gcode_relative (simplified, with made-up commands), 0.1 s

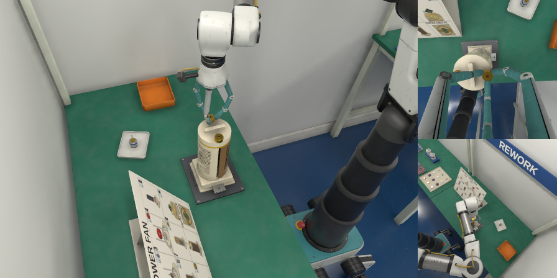R 481 -206 255, -1 0 -100, -51 -86 0, 19, tips 0 -16 198, 14 8 199, -13 8 199. Base. Camera 701 428 979, -20 -60 -78, -96 29 3

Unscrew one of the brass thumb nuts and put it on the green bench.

G91 G1 X0.0 Y0.0 Z1.7 A0.0 B0.0 C0.0 S3.8
